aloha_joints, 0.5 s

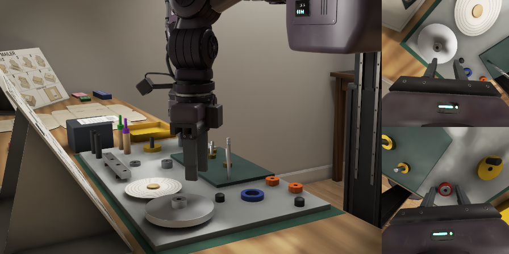R joints 92 43 -119 114 -64 -10 113, 389 -172 28, 0 0 -100, 71 -70 0, 50. L joints 104 32 -125 82 -64 15 96, 553 218 94, 0 0 -100, -70 -71 0, 41. Torso joints 700. Base. Camera 862 902 342, -39 -89 -23, -91 41 -3
[1.815, 0.552, -2.187, 1.434, -1.113, 0.266, 1.672, 0.37, 1.606, 0.748, -2.072, 1.989, -1.114, -0.167, 1.973, 0.46, 0.700, 0.000, 0.000, 0.000]

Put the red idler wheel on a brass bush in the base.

[1.815, 0.552, -2.187, 1.434, -1.113, 0.266, 1.672, 0.37, 1.605, 0.749, -2.073, 1.995, -1.114, -0.178, 1.977, 0.22, 0.700, 0.000, 0.000, 0.000]
